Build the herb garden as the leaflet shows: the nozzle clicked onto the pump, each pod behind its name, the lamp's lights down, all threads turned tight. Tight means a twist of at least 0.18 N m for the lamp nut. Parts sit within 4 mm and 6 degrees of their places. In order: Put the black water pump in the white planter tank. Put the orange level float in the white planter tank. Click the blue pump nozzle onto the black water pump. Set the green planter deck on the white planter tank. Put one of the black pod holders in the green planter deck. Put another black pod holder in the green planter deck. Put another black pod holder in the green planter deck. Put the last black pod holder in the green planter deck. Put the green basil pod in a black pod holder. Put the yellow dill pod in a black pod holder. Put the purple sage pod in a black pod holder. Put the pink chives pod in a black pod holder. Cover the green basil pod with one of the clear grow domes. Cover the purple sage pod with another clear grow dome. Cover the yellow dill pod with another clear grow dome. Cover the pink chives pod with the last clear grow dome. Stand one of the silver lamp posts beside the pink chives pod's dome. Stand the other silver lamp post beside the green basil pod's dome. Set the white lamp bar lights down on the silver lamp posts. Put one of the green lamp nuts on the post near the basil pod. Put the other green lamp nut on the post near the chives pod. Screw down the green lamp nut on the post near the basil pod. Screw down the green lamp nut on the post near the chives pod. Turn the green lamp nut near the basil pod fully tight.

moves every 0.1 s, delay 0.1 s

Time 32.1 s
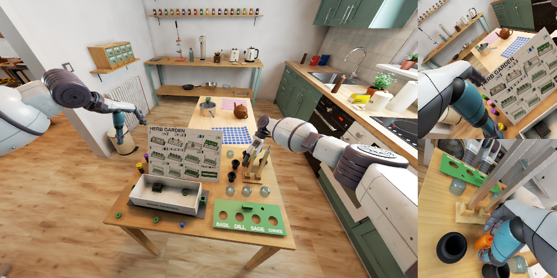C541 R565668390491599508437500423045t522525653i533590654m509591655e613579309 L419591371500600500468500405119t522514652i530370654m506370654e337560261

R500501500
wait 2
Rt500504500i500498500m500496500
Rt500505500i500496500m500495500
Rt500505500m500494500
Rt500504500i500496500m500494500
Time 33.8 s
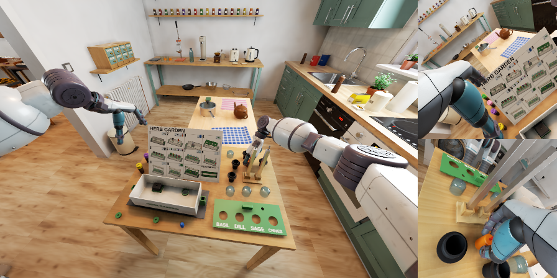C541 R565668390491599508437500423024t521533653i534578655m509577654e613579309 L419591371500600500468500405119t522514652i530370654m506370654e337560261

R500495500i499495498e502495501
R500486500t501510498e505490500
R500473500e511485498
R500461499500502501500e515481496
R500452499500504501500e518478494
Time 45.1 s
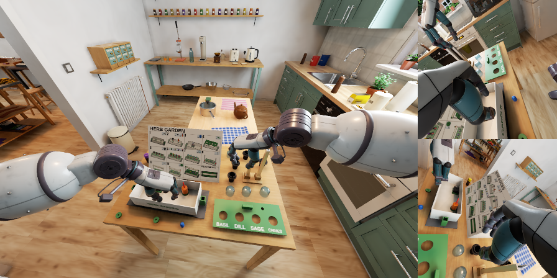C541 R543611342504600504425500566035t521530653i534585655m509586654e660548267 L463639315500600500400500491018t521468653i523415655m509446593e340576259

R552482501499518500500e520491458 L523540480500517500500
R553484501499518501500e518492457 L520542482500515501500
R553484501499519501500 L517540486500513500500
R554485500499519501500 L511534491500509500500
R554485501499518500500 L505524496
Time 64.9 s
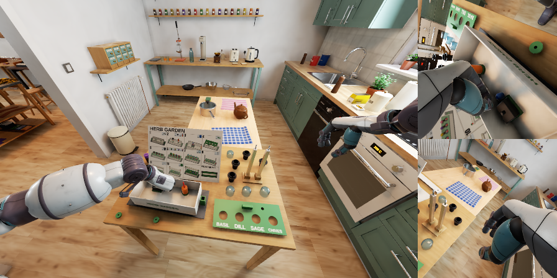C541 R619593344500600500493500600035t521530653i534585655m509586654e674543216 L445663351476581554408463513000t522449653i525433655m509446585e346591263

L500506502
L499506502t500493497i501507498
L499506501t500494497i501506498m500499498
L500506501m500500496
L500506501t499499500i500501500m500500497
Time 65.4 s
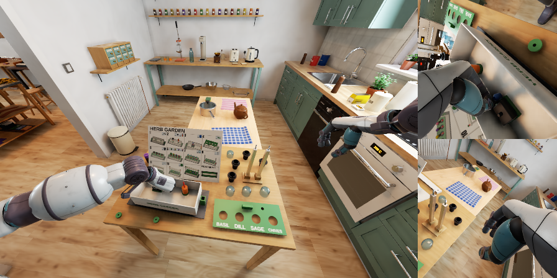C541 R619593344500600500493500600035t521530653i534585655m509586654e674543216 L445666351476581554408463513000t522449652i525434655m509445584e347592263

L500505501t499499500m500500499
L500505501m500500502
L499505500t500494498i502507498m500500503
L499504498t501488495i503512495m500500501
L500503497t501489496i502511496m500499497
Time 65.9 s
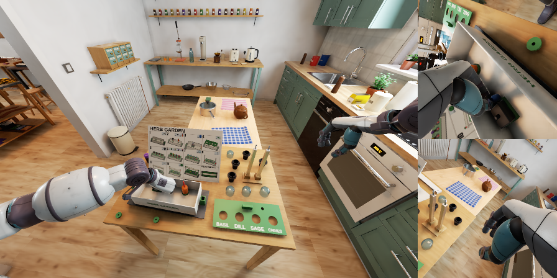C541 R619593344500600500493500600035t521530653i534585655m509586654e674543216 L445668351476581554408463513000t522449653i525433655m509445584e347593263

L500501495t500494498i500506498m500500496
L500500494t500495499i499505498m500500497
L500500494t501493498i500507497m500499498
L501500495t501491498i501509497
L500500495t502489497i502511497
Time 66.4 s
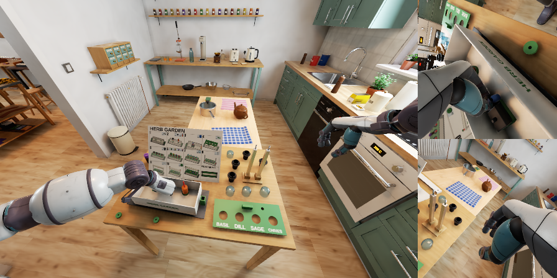C541 R619593344500600500493500600035t521530653i534585655m509586654e674543216 L445669349476581554408463513000t521449652i525434655m509444580e346593261

L500500494t502488496i502512496m500500499
L500500494t502487496i502514495
L501500494t501494498i501507498m500499497
L500500495t501499499i500502499m500500499
L500500495i500502499m500501503
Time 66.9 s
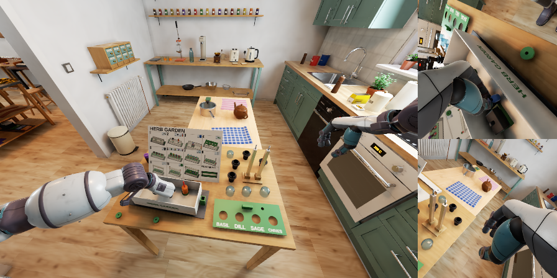C541 R619593344500600500493500600035t521530653i534585655m509586654e674543216 L445669346476581554408463513000t521448653i526433655m509443577e345591260

L500500495i500502499m500502506
L500500496t500498499m500501505
L500500498m500500504
Lm500500502
hold
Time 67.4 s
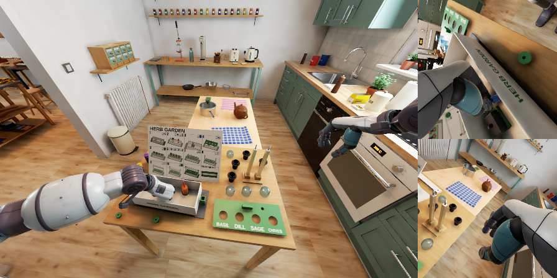C541 R619593344500600500493500600035t521530653i534585655m509586654e674543216 L445669344476581554408463513000t521450652i525433655m509445583e345591259

Lm500500501
L501497501t501500500i500500499
L501491502t500508501i499492501m500500504
L501488503498499499500t500517501i498484501m500500507
L500490502496497498500t500518500i498483500m500500507
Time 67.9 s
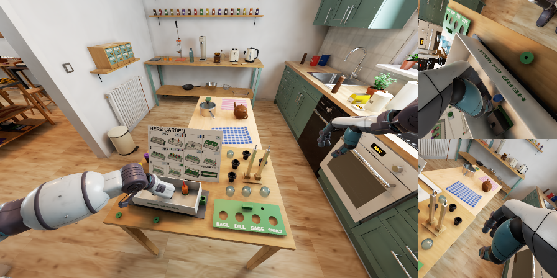C541 R619593344500600500493500600035t521530653i534585655m509586654e674543216 L445666344476581553408464513002t521458653i524425656m509445589e345590260

L500493501495496497500
L499495501495496497500t501509500
L499496501495496497500t502507501
L499496501495496497500
L499496501495496497500
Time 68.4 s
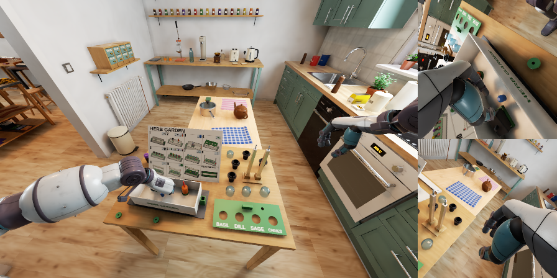C541 R619593344500600500493500600035t521530653i534585655m509586654e674543216 L446663344477587544405470509020t521470653i523414655m509445593e345589261

L498497501496496497500t502502501i500501500
L499497501496496497500
L499497500495495497500t501500501
L499497500495495497500
L499497501496496497500i499500500
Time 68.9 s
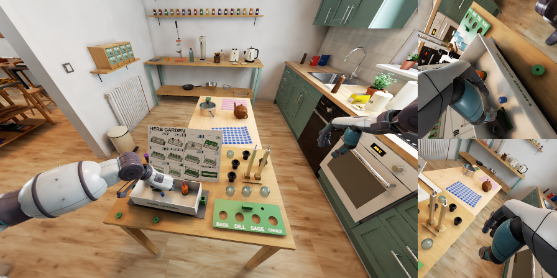C541 R619593344500600500493500600035t521530653i534585655m509586654e674543216 L445662344479592534403476503020t522470654i523415655m509445593e345588262

L499498501497496497500t500499500
L499499500497496497500
L499499499497496497500t499499499
L499499499497496497500
L499500499497496497500
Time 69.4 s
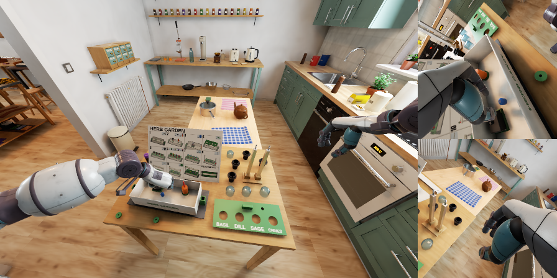C541 R619593344500600500493500600035t521530653i534585655m509586654e674543216 L445661344481594528402481498019t522469653i522415655m509445593e344587261

L499500500497495497500
L499500500497495497500e498495500
L499499500497495497500
L499499499496495496500
L498500499496495496500
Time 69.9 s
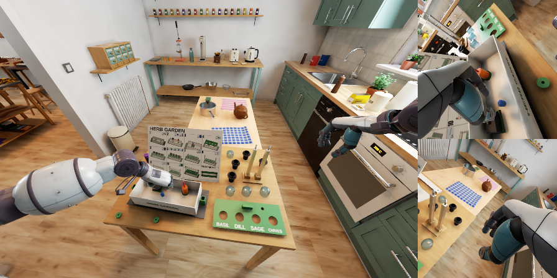C541 R619593344500600500493500600035t521530653i534585655m509586654e674543216 L444661343485597520401487489019t522469653i522415655m509445593e343585260

L498500499497495497500
L498500499497495497500
L499500500497495497500
L499500500496495496500
L499499499496495496500
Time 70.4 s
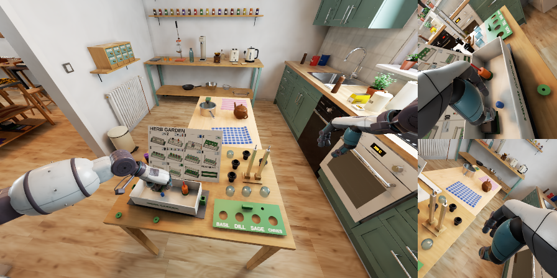C541 R619593344500600500493500600035t521530653i534585655m509586654e674543216 L444661343489599513402491481019t521469653i522415655m509445593e342584259

L498499499497495497500
L498500500497495497500
L498500499497495497500
L498500499496495497500
L498500499496495496500
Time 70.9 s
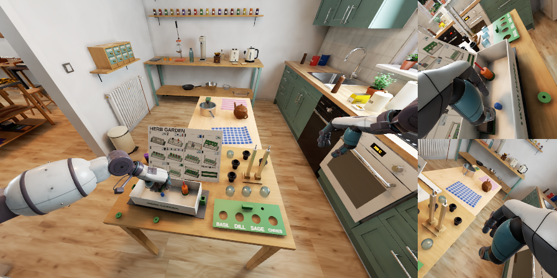C541 R619593344500600500493500600035t521530653i534585655m509586654e674543216 L443661342495600505404496472019t521469653i522415655m509445593e341583258

L499500500497495496500
L499500500498496497500
L499500499498497498500
hold
L500500500
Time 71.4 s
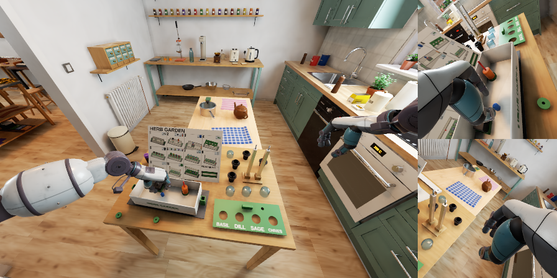C541 R619593344500600500493500600035t521530653i534585655m509586654e674543216 L443661341499600501406500466019t521469653i522415655m509445593e340582257

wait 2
L499505499
L499512499
L498517498
L498517499
L499515500
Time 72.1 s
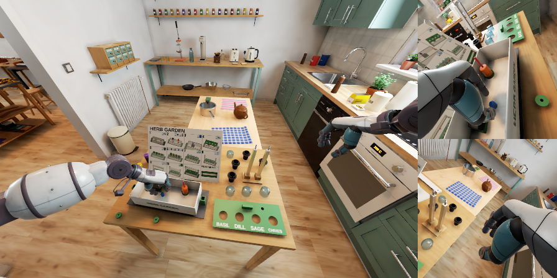C541 R619593344500600500493500600035t521530653i534585655m509586654e674543216 L442667341499600501406500466019t521469653i522415655m509445593e341584256

L500513500
L500508500
hold
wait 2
Lt500497500i501504500
Lt500496500i501505500
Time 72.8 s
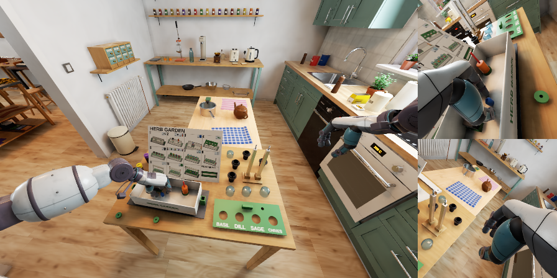C541 R619593344500600500493500600035t521530653i534585655m509586654e674543216 L442670341499600501406500466019t521469653i522415655m509445593e342586256

Lt500496500i501505500
Lt500496500i500505500
Li500505500
Lt499497500i500505500
Lt500497500i501505500
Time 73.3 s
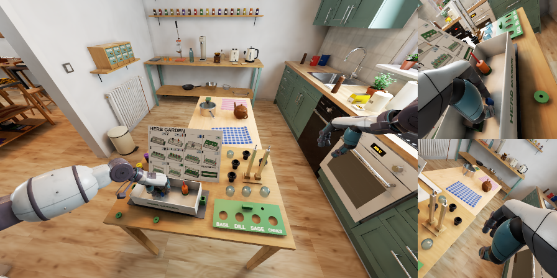C541 R619593344500600500493500600035t521530653i534585655m509586654e674543216 L442670341499600501406500466009t522463653i523423655m509445593e342586256

Lt500496500i501505500
Lt500501500i500501500
Lt501496499i501505498m500500499
Lt501490497i502510496m500501496
Lt501486496i502513495
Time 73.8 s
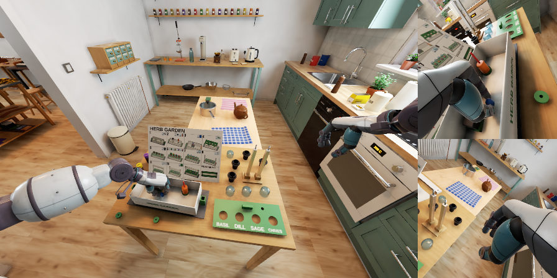C541 R619593344500600500493500600035t521530653i534585655m509586654e674543216 L442670341499600501406500466005t521462653i524427655m509445592e342586256

L500496500500501500500m500500496
L500488500500502500500m500500496
L500481501500505500500m500500496
L499479501500510500500t502487497m500500496
L497479502500515500500
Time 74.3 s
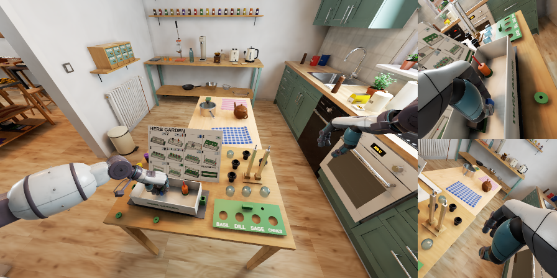C541 R619593344500600500493500600035t521530653i534585655m509586654e674543216 L442666341499600501405500469004t521461653i524428654m509446586e341584257

L495480504500517500500m500500496
L494482506499518500500
L493483507499518500500i502512496m500500497
L493484508499518500500m500499497
L493485508499518501500
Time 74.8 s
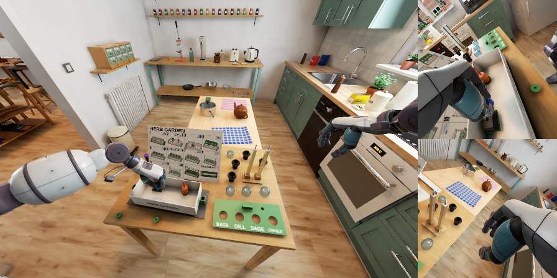C541 R619593344500600500493500600035t521530653i534585655m509586654e674543216 L439654343500600501400500503004t521460653i524428654m509446580e344585263

L492488509500517501500
L493490510500515501500
L493494509499513501500
L494498509499510500500
L495504507499508500500
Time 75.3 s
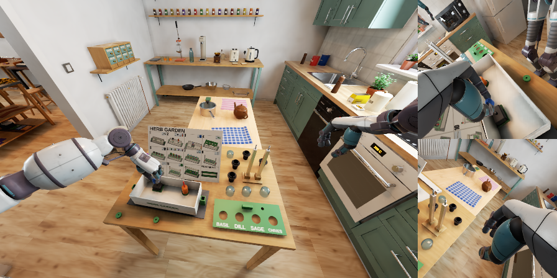C541 R619593344500600500493500600035t521530653i534585655m509586654e674543216 L435649348499600501405499530004t521460653i524428654m509445579e348588270

L497508505500508501500
L499513503500508501500
L500516502500505500500
L500514501500503500500
hold
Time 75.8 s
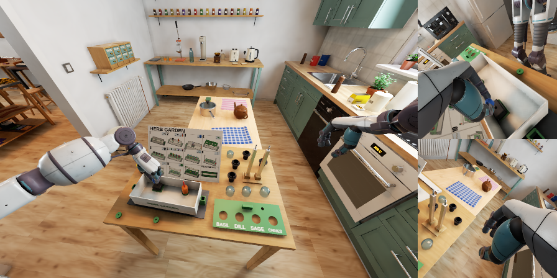C541 R619593344500600500493500600035t521530653i534585655m509586654e674543216 L434654350500600501409500541004t521460653i524428654m509445579e351592273

hold
Lt503487496
hold
L500502500
L501505501
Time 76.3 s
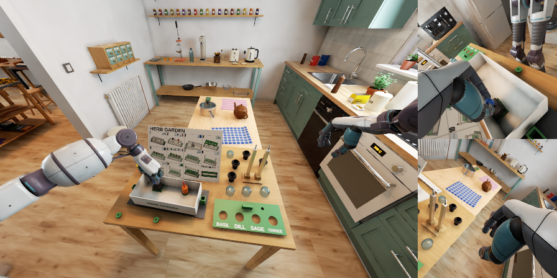C541 R619593344500600500493500600035t521530653i534585655m509586654e674543216 L434656350499600501409499542004t522460653i524428654m509445579e352593273

L501507501
L501507501e501500502
L501505501
hold
hold
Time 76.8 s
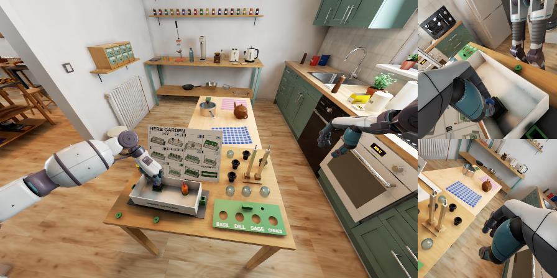C541 R619593344500600500493500600035t521530653i534585655m509586654e674543216 L434659351499600501409499542004t522460653i524428654m509445579e352593274

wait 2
L500501500
L501502500
L501503500
L500503500
L500503500
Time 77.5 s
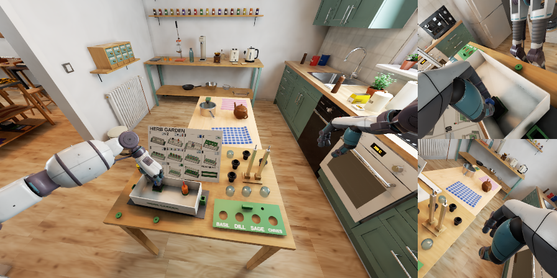C541 R619593344500600500493500600035t521530653i534585655m509586654e674543216 L435660351499600501409499542004t522460653i524428654m509445579e353594274

L500502500
L500503500
L500504500
L500504500
L500500500
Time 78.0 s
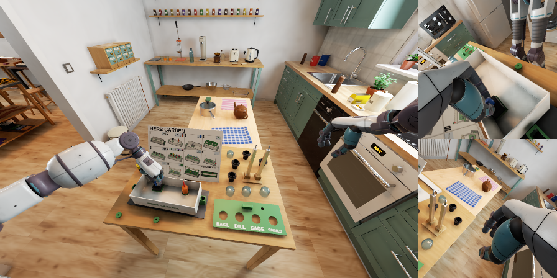C541 R619593344500600500493500600035t521530653i534585655m509586654e674543216 L435661351499600501409499542004t522460653i524428654m509445579e353594274

hold
hold
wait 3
Lt501493498i501506498
Lt500499500i500501500
Lt500501500i500499500
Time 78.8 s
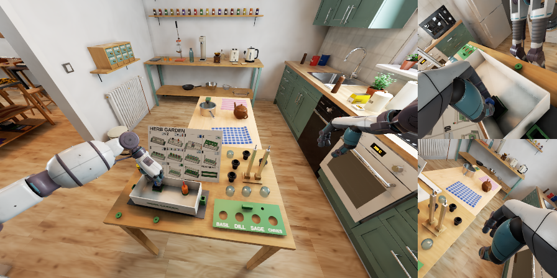C541 R619593344500600500493500600035t521530653i534585655m509586654e674543216 L435660351499600501409499542005t522460653i524427654m509445579e353594274

hold
Lt500501500i500499500
hold
Lt500503500i499497500
hold
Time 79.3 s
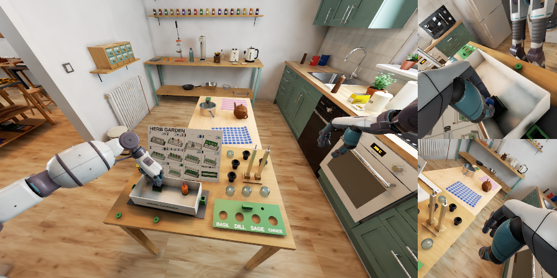C541 R619593344500600500493500600035t521530653i534585655m509586654e674543216 L435660351499600501409499542007t521462653i524425655m509445578e353594274

Li500497500m500500502
Li499497500
Lm500501509
Li500498500m500501506
L500497499m500503506
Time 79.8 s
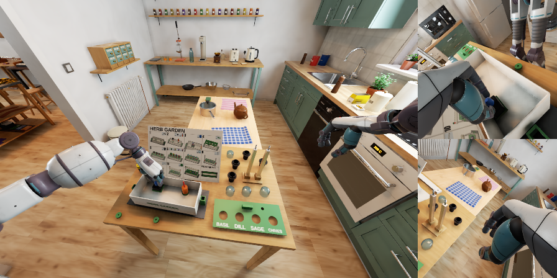C541 R619593344500600500493500600035t521530653i534585655m509586654e674543216 L435660351499600501409499542012t521465653i523421655m509445582e353594274

L500493499i500499500m500501505
L500488500
L500486500
L500488500m499499502
hold
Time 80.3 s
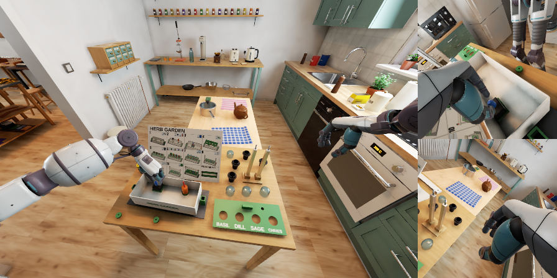C541 R619593344500600500493500600035t521530653i534585655m509586654e674543216 L435655350499600501409499542012t521465653i523419655m509447591e352592274

Lm500499502
hold
hold
L500498500t500498500i500502500
L500497500t500496500i500504500
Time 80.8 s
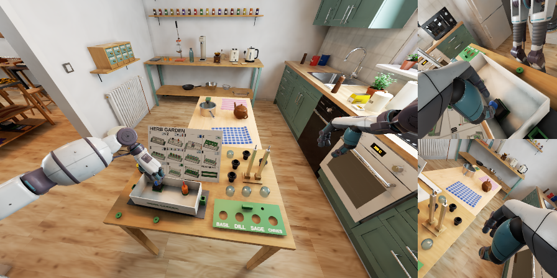C541 R619593344500600500493500600035t521530653i534585655m509586654e674543216 L435655350499600501409499542012t521465653i523419655m509446593e352592274

Li500504500
Lt500497500i501504500
L500500500t500497500i501504500
Li501504500
Lt500497500i500504500
